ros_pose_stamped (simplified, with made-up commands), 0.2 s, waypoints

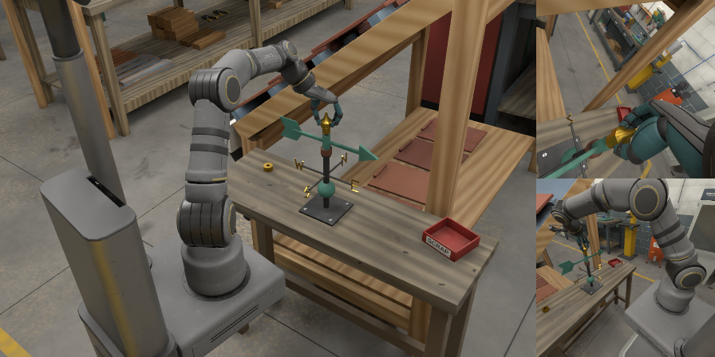R 547 131 1041, 1 0 -100, 59 -81 0, 22, tips 8 24 104, 18 58 105, 3 59 105. Base. Camera -363 -721 1758, 51 63 -58, 74 -67 -6
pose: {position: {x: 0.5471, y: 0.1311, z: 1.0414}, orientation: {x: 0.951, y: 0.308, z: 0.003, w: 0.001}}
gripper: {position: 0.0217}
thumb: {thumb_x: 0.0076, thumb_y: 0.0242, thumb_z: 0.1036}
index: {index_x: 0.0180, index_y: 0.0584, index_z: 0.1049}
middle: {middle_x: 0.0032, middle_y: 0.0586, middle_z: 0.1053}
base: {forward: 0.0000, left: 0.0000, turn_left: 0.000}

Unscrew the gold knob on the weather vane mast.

pose: {position: {x: 0.5467, y: 0.1304, z: 1.0411}, orientation: {x: 0.916, y: 0.402, z: 0.003, w: 0.001}}
gripper: {position: 0.0067}
thumb: {thumb_x: 0.0119, thumb_y: 0.0463, thumb_z: 0.0956}
index: {index_x: 0.0170, index_y: 0.0456, index_z: 0.1009}
middle: {middle_x: 0.0042, middle_y: 0.0476, middle_z: 0.1023}
base: {forward: -0.0001, left: -0.0001, turn_left: 0.000}
